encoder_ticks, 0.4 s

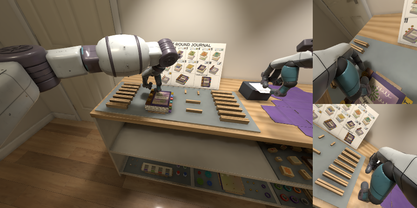R joints 152 70 -103 114 -104 70 -133, 741 -352 172, 0 0 -100, 100 -1 0, 16, tips 24 33 133, 26 84 136, 9 54 93. L joints 131 32 -92 94 64 -107 119, 838 147 61, -1 -6 -100, -47 -88 6, 11, tips 24 -36 133, 26 -81 135, 8 -54 93. Torso joints 271. Base. Camera 266 16 413, 78 15 -61, 18 -98 0
3775,2841,880,3340,863,2850,535,16,24,33,133,26,84,136,9,54,93,3537,2418,999,3113,2778,836,3402,11,24,-36,133,26,-81,135,8,-54,93,271,0,0,2048

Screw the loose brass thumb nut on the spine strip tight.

3772,2839,878,3341,861,2847,537,16,24,33,133,26,84,136,9,54,93,3607,2319,866,2957,3013,765,3756,11,24,-36,133,26,-80,135,8,-54,93,274,0,0,2048
